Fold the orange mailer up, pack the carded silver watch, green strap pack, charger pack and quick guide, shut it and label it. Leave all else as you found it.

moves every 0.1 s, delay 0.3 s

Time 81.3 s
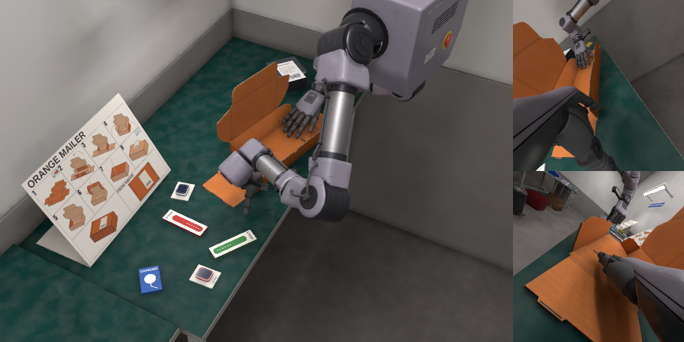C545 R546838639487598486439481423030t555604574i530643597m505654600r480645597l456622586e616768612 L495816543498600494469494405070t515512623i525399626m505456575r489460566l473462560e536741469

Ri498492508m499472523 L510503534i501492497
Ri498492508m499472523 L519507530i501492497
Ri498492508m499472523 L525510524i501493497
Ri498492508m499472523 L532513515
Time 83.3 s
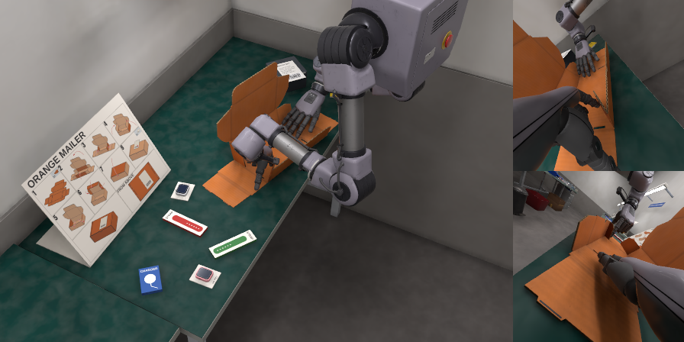C545 R546838639487598486440481423030t555604574i530643597m505654600r480645597l456622586e616768612 L505820567498600494469493405072t515512623i526395624m505456575r489460566l473462560e560763501

Ri498493508m499472523
Ri498492508m499472523 Li500501500
Ri498493508m499471523
Ri498492508m499471523
Ri498492508m499471523 L495500498
Ri498493507m499472523 L488501497501499500500
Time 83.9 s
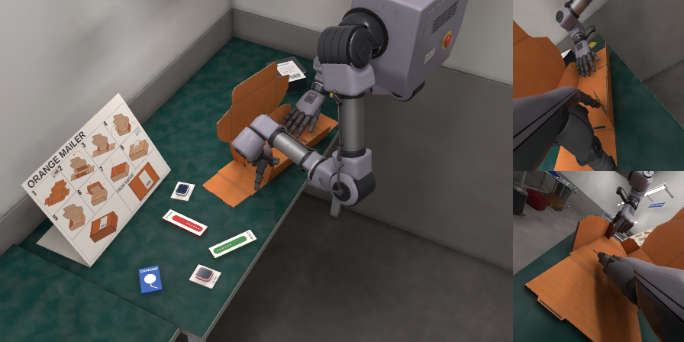C545 R546838639487598486440481423030t555604574i530643597m505655600r480645597l456622586e616768612 L505820567498600494469493405071t515512623i526396625m505456575r489460566l473462560e560763501

Ri498493508m499472523 L485501496
Ri498493508m499472523 L491500497
Ri498492508m499472523
Ri498494507m499471523 L500500499
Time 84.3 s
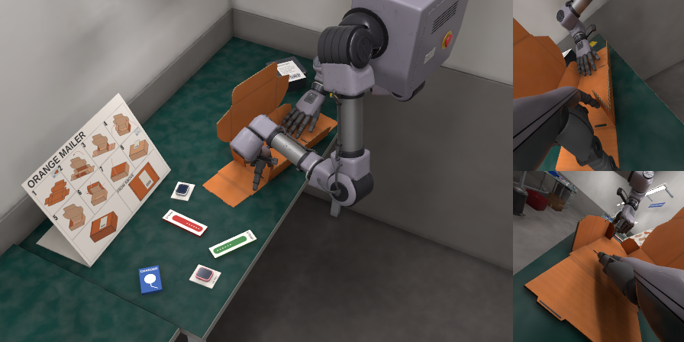C545 R546838639487598486440481423030t555604574i530643597m505654600r480645597l456622586e616768612 L502821567498600494470494405071t515512623i526396625m505456575r489460566l473462560e556762499

Ri498494507m499471523 Li500501500
Ri498492508m499471523 L496500497i500502500
Ri498490510m499471523 L488501495i500503501
Ri498491509m499472523 L482501493501499500500i500503501
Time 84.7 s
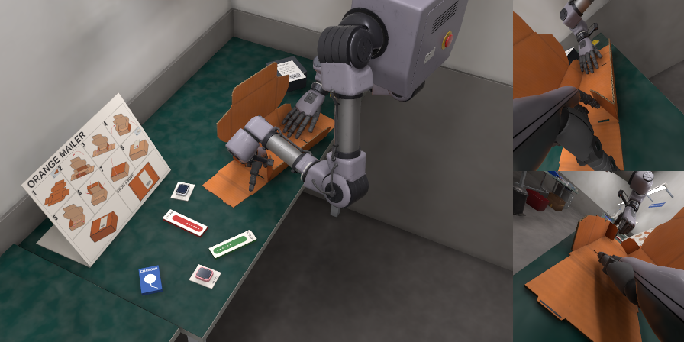C545 R546838639487598486440481423030t555604574i530644597m505655600r480645597l456622586e616768612 L501821567498600495470494405071t515512623i526396625m505456575r489460566l473462560e555762499

Ri498493506m499472523r500498503 L482501491i500499500
Ri498494506m499472523 L483501487500500500500i500496499
Ri498493507m499472523 L486501485
Ri498493507m499471523r500498502 L487499484501499500500t500497501i499506501
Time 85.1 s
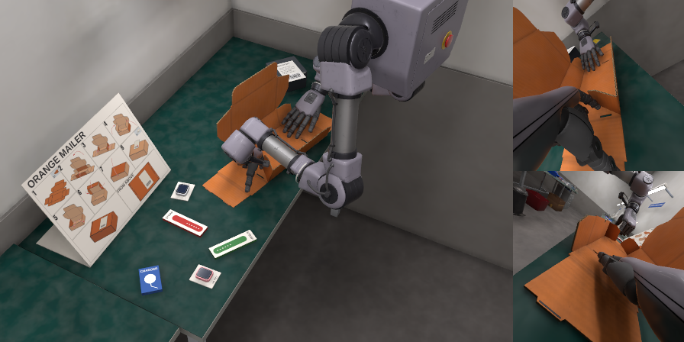C545 R546838639487598486440481423030t555604574i530643597m505654601r480644597l456622586e616768612 L496821565498600495471495405069t515512623i525400626m505456575r489460566l473462560e549761495

Ri498493508m499471523r500497503 L486498484503498499500t500494501i499511501
Ri498492508m499471523 L484498486505497498500t500491501i499512500
Ri498493508m499471523 L483498488507496498500t500490501i499510496
Ri498493507m499472523 L481499490508496499500t500490499i500510491
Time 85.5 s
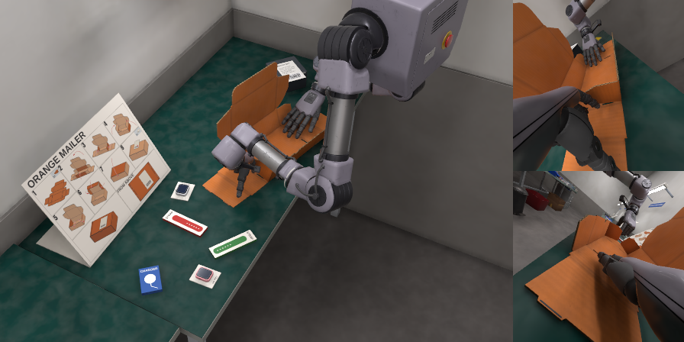C545 R546838639487598486439481423030t555604574i530643597m505655600r480645597l456622586e616768612 L490821559499600497472497404064t515509624i525403626m505456575r489460566l473462560e541756487

Ri498493507m499472523 L477502492507495499500t500489494i500510488
Ri498493507m499472523 L474504496506495500500t500489489i500504493
Ri498493507m499472523 L472506499504495501500t500490486i500503493
Ri498493508m499472523 L473507501502496502500t500493495i500502499
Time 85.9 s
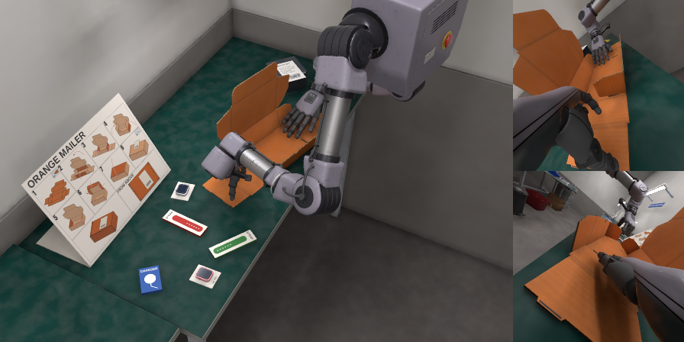C545 R546838639487598486440481423030t555604574i530643597m505654600r480645597l456622586e616768612 L483820556501600506476506403046t515497624i524417619m505456575r489460566l473462560e532750480

Ri498493508m499472523 L475508501501496502500t500493502i499510495m500500498r500500498l500500498
Ri498493508m499471523 L480506501501497501500t500499497i500502498m500501500r500501500l500501500
Ri498492508m499471523 L487504500500498501500t500499498i500501500r500501500l500500501
Ri498493507m499471523 Lt500502496i501496501m500500501r500500501l500500501
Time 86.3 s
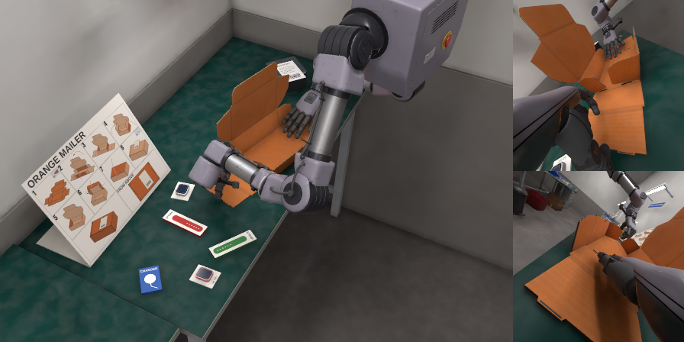C545 R546838639487598486440481423030t555604574i530643597m505655600r480645597l456622586e616768612 L472823556500599511483511402031t515485612i524422612m505456574r489460566l473462560e526751484

Ri498492507m499472523 Lt500501498i500498500
Ri498493507m499472523
Ri498493508m499472523
Ri498492509m499472523 Lt500500499
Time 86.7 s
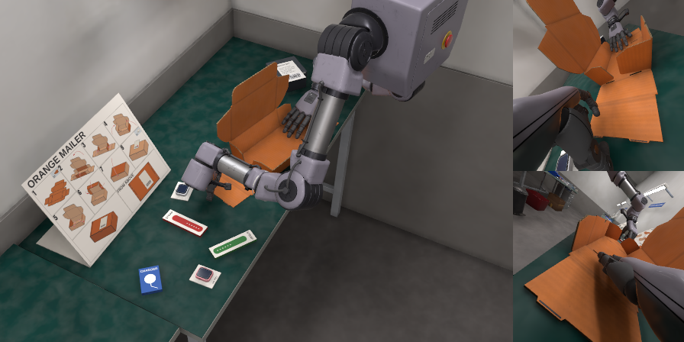C545 R546838639487598486440481423030t555604574i530643597m505654600r480645597l456622586e616768612 L467825557498599512485511402028t516484610i524424610m505457574r489460566l473463560e525752486

Ri498492508m499472523 L500503499
Ri498492508m499472523 L502510500
Ri498492508m499472523 L503514501
Ri498492508m499472523 L502512501
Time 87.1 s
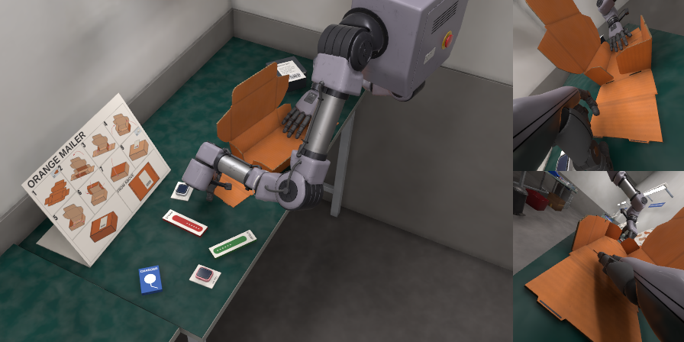C545 R546838639487598486440481423030t555604574i530643597m505655600r480645597l456622586e616768612 L467825557498599512485511402029t516484608i524423610m505456575r489460566l473463560e525752486

Ri498492508m499471523 L500507500
Ri498492508m499471523 L500503499500499500500
Ri498493508m499471523 L501501500
Ri498493508m499472523 L504501503
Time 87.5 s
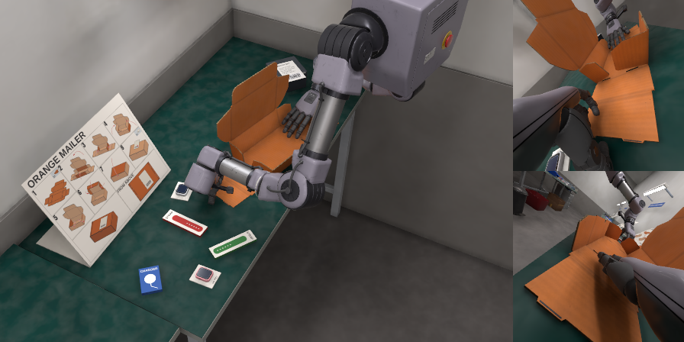C545 R546838639487598486440481423030t555604574i530643597m505655600r480645597l456622586e616768612 L469830558498599512485511402029t516484608i524423610m505456575r489460566l473463560e527755490

Ri498492508m499472523 L507501505
Ri498493508m499472523 L507501506t500500501
Ri498492508m499471523 L506501505
Ri498492508m499471523
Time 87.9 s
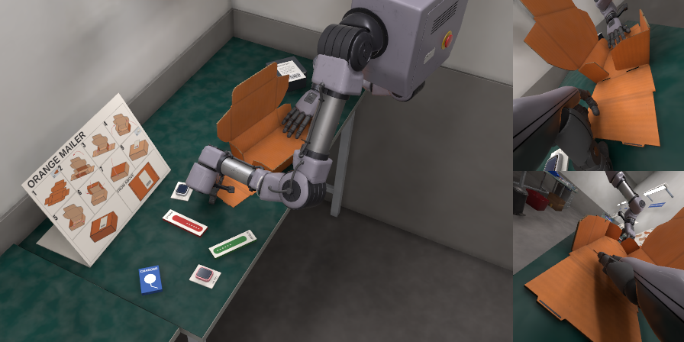C545 R546838639487598486440481423030t555604574i530643597m505655600r480645597l456622586e616768612 L470830559498599512486511402029t515484608i524423610m505456575r489460566l473463560e528755490

Ri498493507m499471523
Ri498492508m499471523 Lt502498500
Ri498492508m499471523 Lt503498500
Ri498492508m499471523 L502500501
Ri498492508m499472523 L502499501t503497500
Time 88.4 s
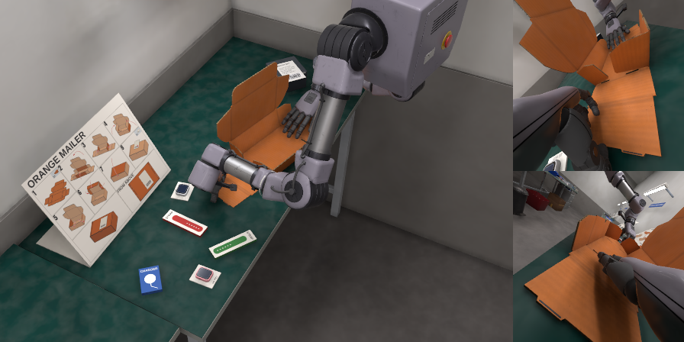C545 R546838639487598486440481422030t555604574i530643597m505655600r480645597l456622586e616768612 L471829560498599511485511402031t514486609i524423610m505456575r489460566l473463560e529756491

Ri498492508m499472523 L502498500
Ri498492508m499472523 L502496500t504496499
Ri498492508m499472523 L502493500
Ri498492508m499472523 L502491501t504496498
Ri498492508m499472523 L502490501t505496498
Ri498492509m499472523r500497504 L503489501
